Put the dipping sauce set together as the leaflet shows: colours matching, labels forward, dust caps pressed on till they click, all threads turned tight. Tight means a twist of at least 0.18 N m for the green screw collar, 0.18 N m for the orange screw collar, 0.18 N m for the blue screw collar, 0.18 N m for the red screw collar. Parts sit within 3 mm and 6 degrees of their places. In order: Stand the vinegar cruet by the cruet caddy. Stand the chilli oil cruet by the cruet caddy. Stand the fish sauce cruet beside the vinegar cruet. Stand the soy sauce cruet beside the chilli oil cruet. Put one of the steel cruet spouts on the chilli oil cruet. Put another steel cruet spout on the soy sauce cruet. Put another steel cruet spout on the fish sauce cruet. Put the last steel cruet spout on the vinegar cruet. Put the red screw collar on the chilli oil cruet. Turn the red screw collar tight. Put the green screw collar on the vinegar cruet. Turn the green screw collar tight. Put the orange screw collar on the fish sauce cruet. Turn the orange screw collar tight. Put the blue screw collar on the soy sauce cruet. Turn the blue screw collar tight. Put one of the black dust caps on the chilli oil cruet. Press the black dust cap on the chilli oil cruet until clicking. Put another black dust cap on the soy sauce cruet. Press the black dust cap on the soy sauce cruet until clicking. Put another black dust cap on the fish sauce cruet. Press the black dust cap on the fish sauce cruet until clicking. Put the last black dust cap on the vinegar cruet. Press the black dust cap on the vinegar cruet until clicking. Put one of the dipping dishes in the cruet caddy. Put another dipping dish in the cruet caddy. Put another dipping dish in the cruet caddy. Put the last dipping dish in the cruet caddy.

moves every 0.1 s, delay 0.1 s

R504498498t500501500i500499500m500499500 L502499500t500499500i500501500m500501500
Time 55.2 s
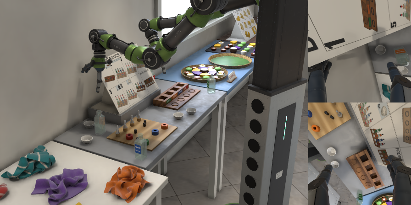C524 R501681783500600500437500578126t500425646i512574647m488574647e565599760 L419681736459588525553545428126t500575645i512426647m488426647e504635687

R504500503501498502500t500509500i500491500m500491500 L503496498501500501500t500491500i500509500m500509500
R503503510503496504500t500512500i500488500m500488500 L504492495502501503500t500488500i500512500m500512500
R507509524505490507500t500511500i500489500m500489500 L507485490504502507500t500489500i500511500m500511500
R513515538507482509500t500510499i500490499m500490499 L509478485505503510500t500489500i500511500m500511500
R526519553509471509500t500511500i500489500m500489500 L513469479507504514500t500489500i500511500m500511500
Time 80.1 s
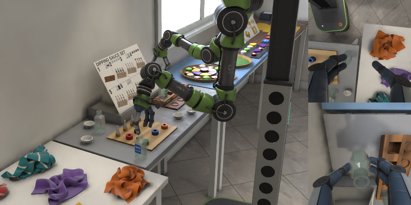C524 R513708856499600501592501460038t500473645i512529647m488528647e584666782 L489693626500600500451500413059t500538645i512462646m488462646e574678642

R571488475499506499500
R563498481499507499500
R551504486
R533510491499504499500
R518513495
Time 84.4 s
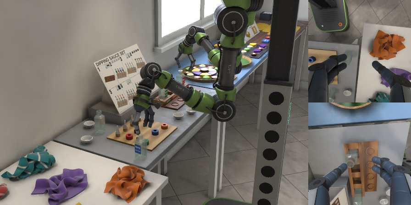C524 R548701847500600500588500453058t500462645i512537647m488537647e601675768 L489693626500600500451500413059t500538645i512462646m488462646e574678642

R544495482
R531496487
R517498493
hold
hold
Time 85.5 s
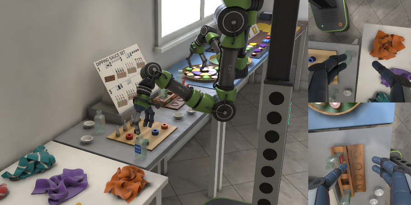C524 R563700841500600500588500453058t500462645i512537647m488537647e608677759 L489693626500600500451500413059t500538645i512462646m488462646e574678642

B496515533
B494523549
B493529561
B492531568
B492531569
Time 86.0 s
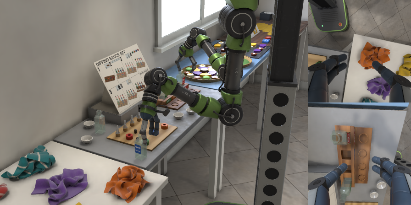C524 R538700821500600500594500467058t500462645i512537647m488537647e594677744 L499693596500600500466500406059t500538645i512462646m488462646e582678623

B493529564
B494524553
B495517539
B497509521
hold
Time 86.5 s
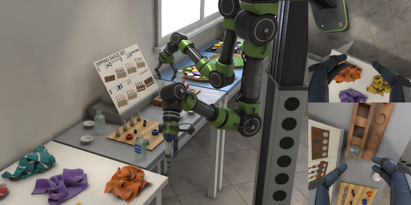C524 R514699791500600501599500486058t500462645i512537647m488537647e584677729 L518694563500600500484500401059t500538645i512462646m488462646e593678607

hold
hold
hold
hold
R501498497500499500500
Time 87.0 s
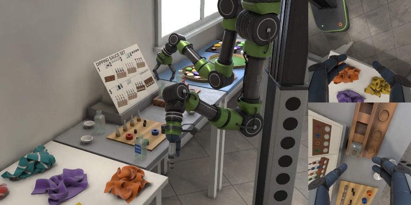C524 R513700791500600500599500486058t500462645i512537647m488537647e584677729 L518693564500600500484500401059t500538645i512462646m488462646e592678607

R501499495500494500500
R500500491500487500500
R498501482500474500500
R497501472500461500500
R495500462500446500500
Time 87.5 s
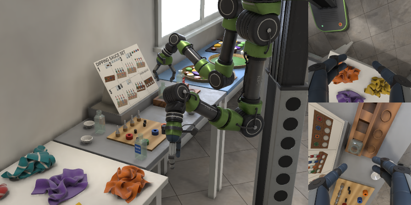C524 R513700788500600500600500499058t500462645i512537647m488537647e584677729 L519693563500600500484500401059t500538645i512462646m488462646e593678607

R492500455501436501500
R481499453504431505500
R467499454507431510500
R451498455510435515500
R439497455514440519500
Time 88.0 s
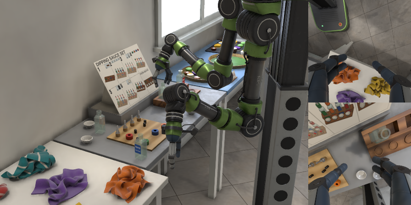C524 R506700770492600505559501581058t500462645i512537647m488537647e581677729 L519693563500600500484500401059t500538645i512462646m488462646e593678607

R433497451518441521500
R433498448523441522500
R437499448528440520500
R443499451533439518500
R450500459537439515500
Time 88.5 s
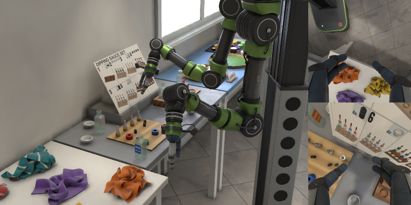C524 R479700749457589512480477595058t500462645i512537647m488537647e573676727 L519693563500600500484500401059t500538645i512462646m488462646e593678607

R456500467539440511500
R464500474540440506500
R470501479541440501500
R477501482541440495500
R483503484540440490500
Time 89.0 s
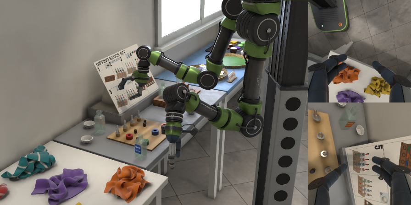C524 R461700736435575510428435525058t500462645i512537647m488537647e565674723 L519693563500600500484500401059t500538645i512462646m488462646e593678607

R489503484538440483500
R494504483536441477500
R499503479532441471500
R503504475527442467500
R507503471520446465500
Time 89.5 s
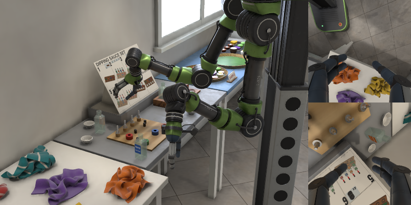C524 R458702729453588501435466432058t500462645i512537647m488537647e555670717 L519693563500600500484500401059t500538645i512462646m488462646e593678608

R510503469514449465500
R506502470509451469500
R497501473505450475500
R478501478503445484500
R461501481502438491500
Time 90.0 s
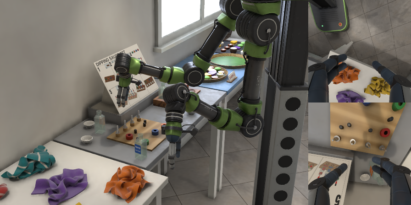C524 R460703718492600500487499401058t500462645i512537647m488537647e546665712 L519693563500600500484500401059t500538645i512462646m488462646e593678608

R448501483501433497500
R442501483500431500500
R445500485500436501500
R452500487500445502500
R465500491499460502500
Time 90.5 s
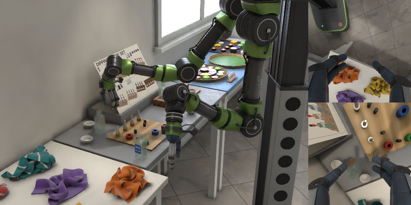C524 R439704709502600501576499435058t500462645i512537647m488537647e536658710 L519693563500600500484500401059t500538645i512462646m488462646e593678608

R476499494499473502500
R488499498499485502500
R495499499
hold
R501499500499500501500
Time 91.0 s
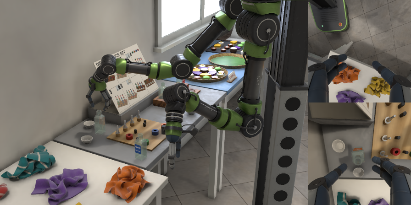C524 R431704706501600501593500463058t500462645i512537647m488537647e533656711 L519693563500600500484500401059t500538645i512462646m488462646e593678608

hold
hold
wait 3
R502499501
hold
hold
